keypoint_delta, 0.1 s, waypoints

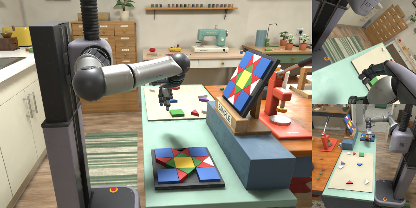R 34 342 879, 0 100 0, -28 0 96, 35, tips 13 15 104, 20 63 105, 5 63 105, -8 33 55. Base. Camera 1269, 0 36 93, 100 0 0

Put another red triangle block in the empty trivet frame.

R534501564524500514479500487t499500500m500500500r500500500 B500500500
